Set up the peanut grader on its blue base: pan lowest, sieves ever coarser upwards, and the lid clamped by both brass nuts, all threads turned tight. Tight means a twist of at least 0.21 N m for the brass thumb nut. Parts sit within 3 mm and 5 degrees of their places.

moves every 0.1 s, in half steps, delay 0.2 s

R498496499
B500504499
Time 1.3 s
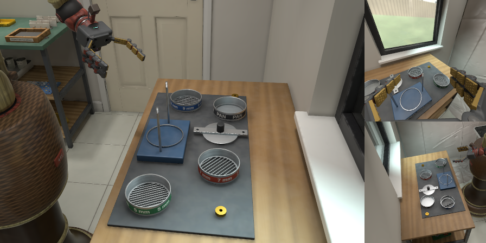C535 R459602467568539438435493424132e380482471

B501515496
R498498501 B502528491
B502540488
B503546486
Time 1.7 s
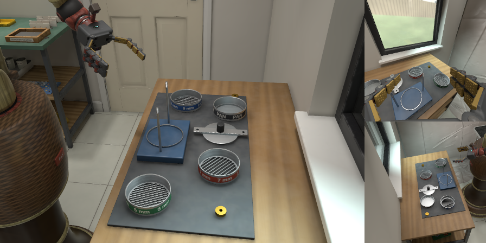C535 R459602470567540437434493425132e381482477

B503546486
B503540488
B501529492
B501515496
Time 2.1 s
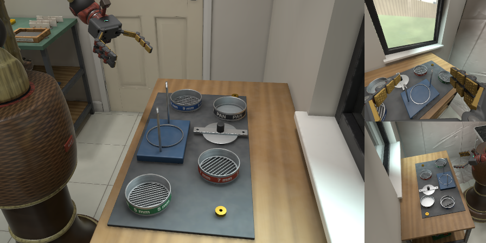C535 R464602486565539434431492428132e385483493

hold
hold
hold
hold
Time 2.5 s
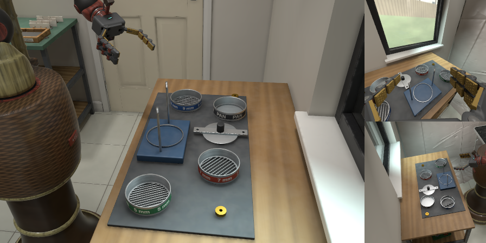C535 R464602487564540434431493428132e385482496

hold
hold
hold
hold
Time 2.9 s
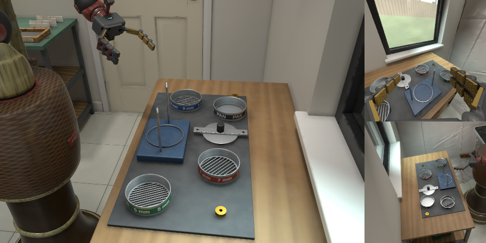C535 R464602488564539434431493428132e386483497

R517502508502502501460
R540510522506504505460
R567518537509506508460
R583524540511506509500
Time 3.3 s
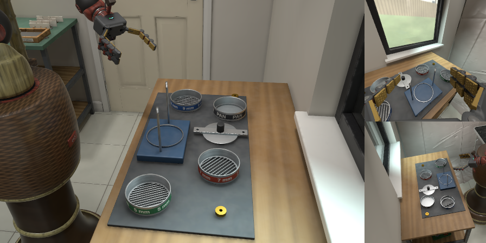C535 R468603489563541434430493429132e389483498

R593530540514506511500
R596534535515506508460
R596540528515506508460
R594546523514504506460
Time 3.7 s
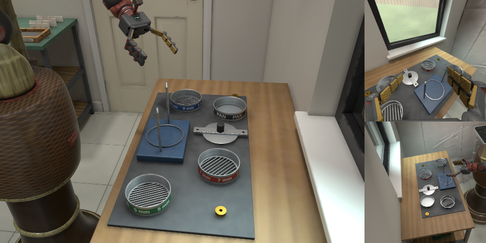C535 R487610498555551434426493433114e402488505

R592554517514502506460
R589562512514502504460
R583570505512502505460
R578576502511502503460
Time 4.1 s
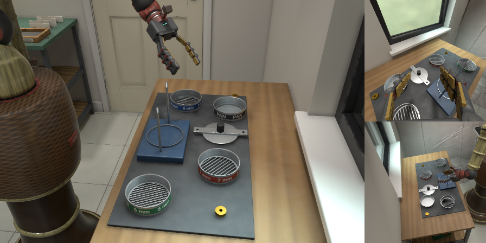C535 R506622502550559437424495435077e418498509

R572582498511502503462
R565586495511502501500
R558586491511500501500
R548580492508500500500
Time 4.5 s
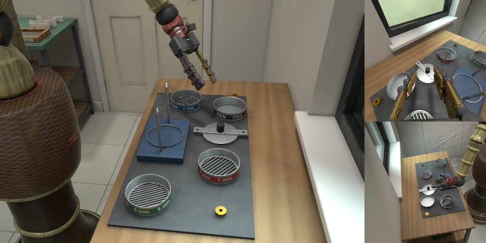C535 R522639502546565440422497438041e433511511

R533562492506500498500
R520544496506498498500
R508520498504498499500
R501504498
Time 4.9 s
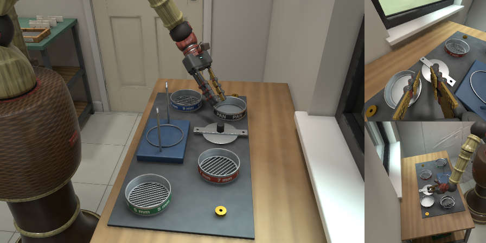C535 R531653501545568442422499438030e441522511

hold
hold
hold
R497496497
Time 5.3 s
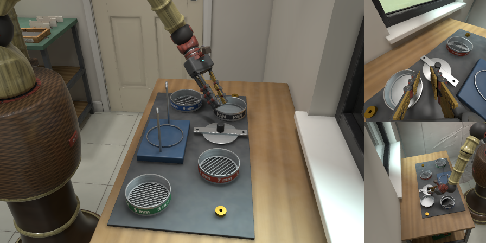C535 R531654501546568443422500437030e442523511

R495492497
R495492497
hold
hold
hold
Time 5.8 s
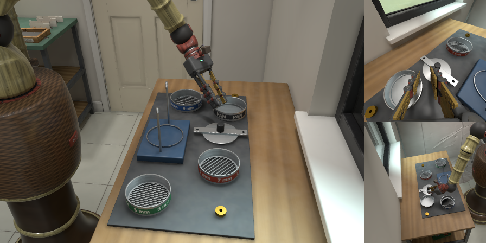C535 R531654501546568443422500437030e441522511

R498502513
R497512526
R496530528
R497546520
R496548509
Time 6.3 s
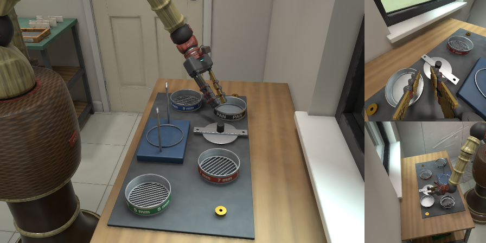C535 R531656504546568443422500437030e442525514

R498540501502500499470
R498526499
R497518497
hold
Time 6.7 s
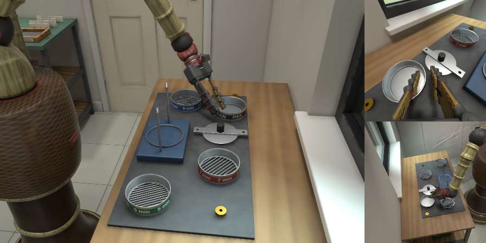C535 R531666506545568443422500438030e445533516

hold
R498496499
hold
hold
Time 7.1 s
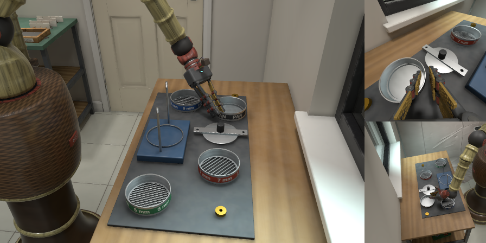C535 R531667506546568443422500438015e445533516

hold
hold
hold
R497474497
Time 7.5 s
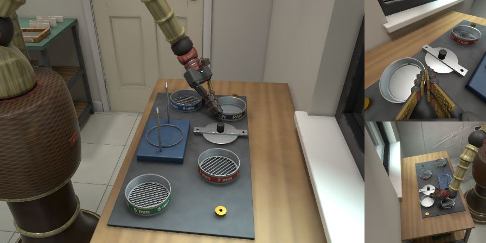C535 R531667506546568443422500438003e445533516

R494448495
R486416489501498498500
R470400477501496498500
R457394467499496498500
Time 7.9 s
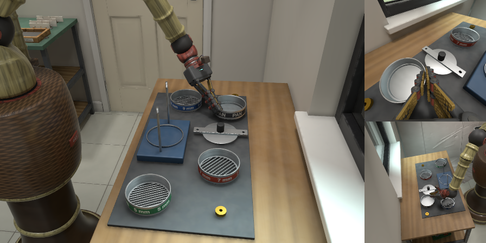C535 R530662506546569443422500437003e442526514

R448398459500498500500
R443406454500498500500
R440410451500496500500
R432416447
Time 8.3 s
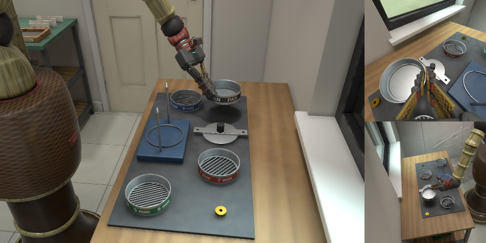C535 R521641499548568445424501435003e430507506

R427420444500498500500
R425426443500498500500
R424432439500498500500
R418440434498498501500
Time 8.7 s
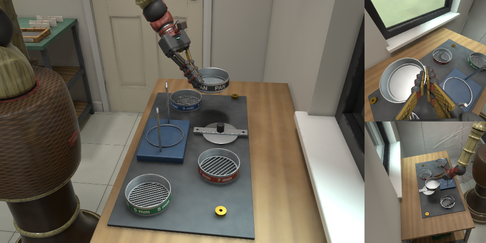C535 R508625489550569447427502432003e414491496

R416448433498496501500
R411460432
R410474428500498500500
R413492432500498500500
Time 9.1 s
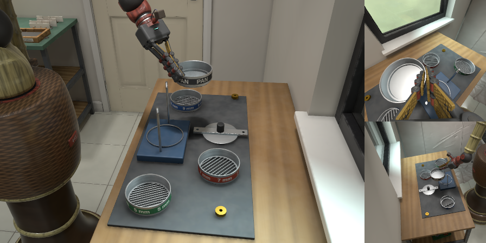C535 R492614476552568449429501430003e395481485

R419506438500498500500
R438516451500498500500
R459516468
R478510483
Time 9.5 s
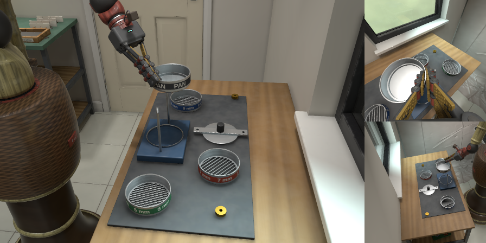C535 R475613462553568450430501428003e382479478

hold
hold
hold
R497518497501500498500
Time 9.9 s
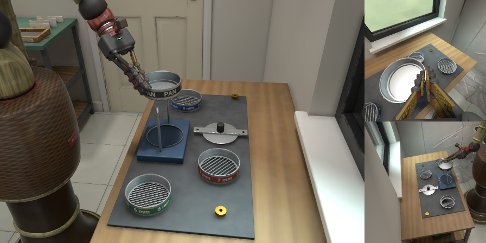C535 R472616460553569450431501428003e382479478

R497546497
R498578499
R498596501
R498608499
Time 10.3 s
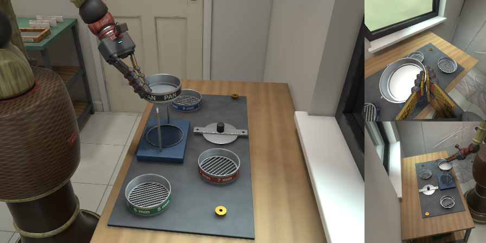C535 R472622459553568450430502428003e388485480

R496610499
R496602499
R496588499
R496564499
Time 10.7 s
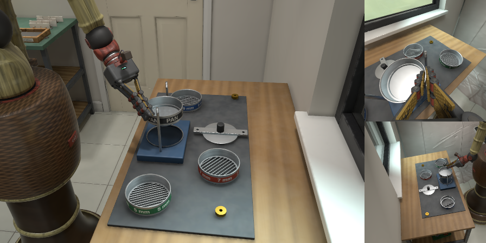C535 R472645459553568449430501428003e403501484

R496542499
R498528499
R498520499502500499524
R498512499
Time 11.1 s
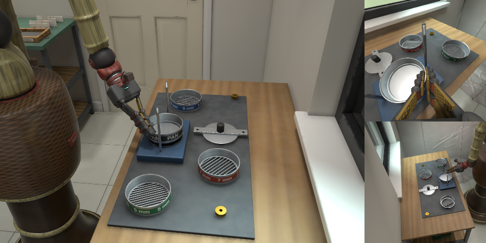C535 R472657459553568450431502428003e409510486

hold
hold
hold
hold
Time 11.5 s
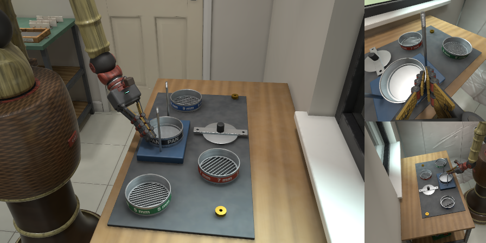C535 R472660459553568450431502428009e410511486

hold
hold
hold
R498496499
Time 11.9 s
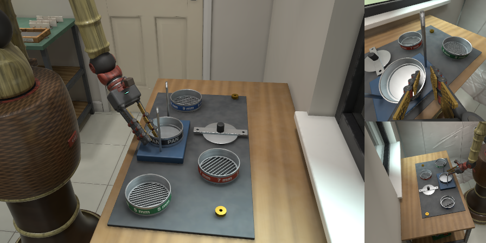C535 R472660459553568450430502428030e410511486

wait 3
R498476499
R498450499
R499420498
R496404495501504502500
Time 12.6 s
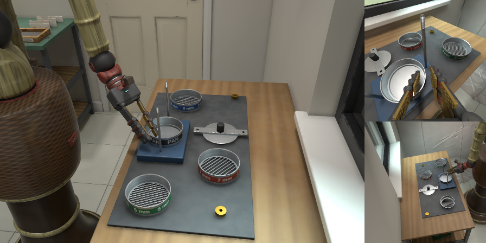C535 R472656460553568450431502428030e407507485

R497392490501506502500
R497390482501506502500
R493392469501506502500
R490400453501508502500
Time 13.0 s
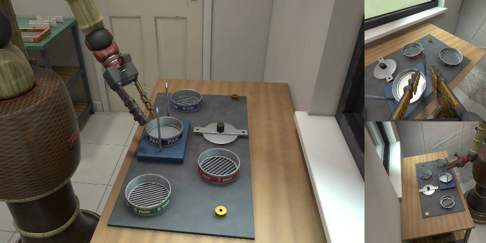C535 R471635458552569450429502430030e395491481

R486422431501508502500
R482452411501508502500
R479490398501508502500
R480520397501508502500
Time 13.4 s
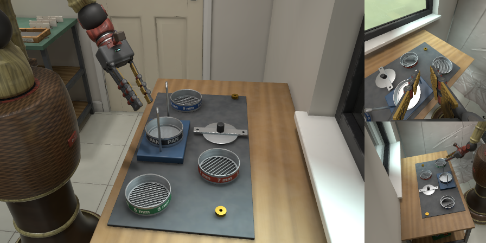C535 R469620445548571448426502433030e382481474

R480544402501508502500
R481556408501508502500
R479566412501508502500
R480572416500506500500
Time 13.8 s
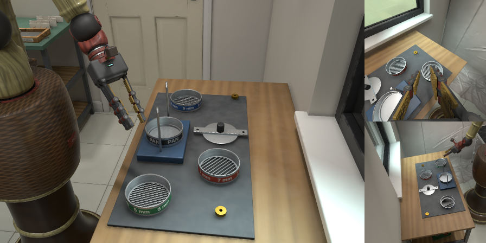C535 R466627425544572447422501437030e384486469

R481576422500506500500
R483578426500506500500
R486578431501508502500
R486574439
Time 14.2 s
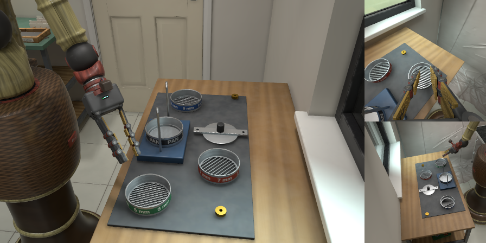C535 R462643409542573446420501440030e391498462

R490558457500504500500
R490542474500504500500
R495520489
hold
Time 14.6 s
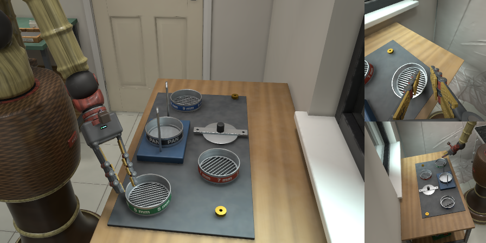C535 R461655399539574445418501443030e396508455

hold
hold
hold
hold
R498498501
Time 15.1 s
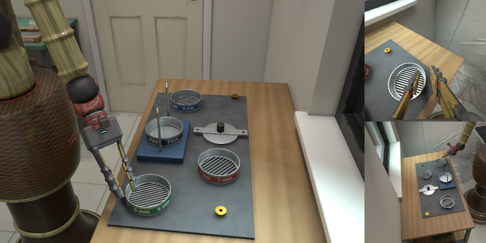C535 R460657399539574444418500443030e397509455

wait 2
R498514501
R500532500e531526485
R498544501e542532479
R502540499500500500470e540528480
R498532501e531524485
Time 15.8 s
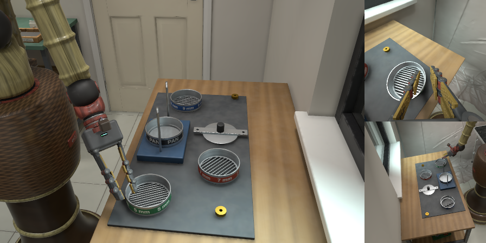C535 R460661399538574444417500443030e402513453

R498518501e520516490
R496506501e509508495
Re504504499
hold
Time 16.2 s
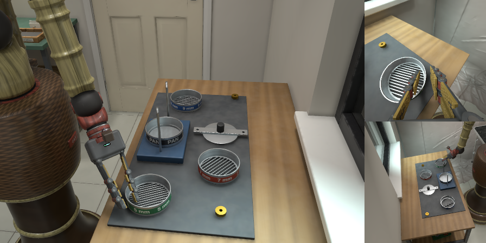C535 R461668399538574444418500443030e406517451

hold
hold
hold
hold
